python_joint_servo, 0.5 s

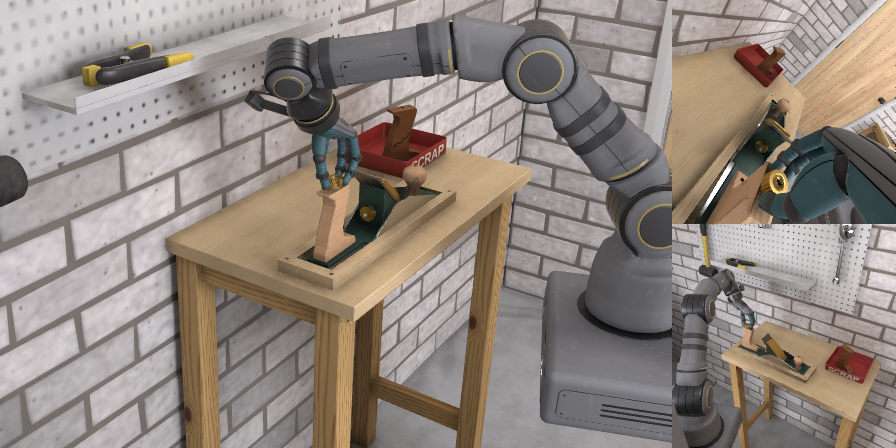R joints -10 35 -4 67 -27 101 127, 501 -31 142, 0 0 -100, -50 -87 0, 21, tips 13 23 105, 21 57 106, 5 56 106. Torso joints 442. Base. Camera 247 1173 669, 18 -88 -44, -98 -22 3
arm.servo_j([-0.178, 0.606, -0.069, 1.165, -0.472, 1.763, 2.210])
arm.gripper.move(0.021)
arm.move_thumb(0.013, 0.023, 0.105)
arm.move_index(0.021, 0.057, 0.106)
arm.move_middle(0.005, 0.056, 0.106)
torso.move(0.442)
base.move(0.000, 0.000, 0.000)

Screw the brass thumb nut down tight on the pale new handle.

arm.servo_j([-0.084, 0.112, 0.018, 1.850, -0.672, 0.883, 1.288])
arm.gripper.move(0.032)
arm.move_thumb(0.013, 0.017, 0.104)
arm.move_index(0.020, 0.061, 0.106)
arm.move_middle(0.005, 0.062, 0.105)
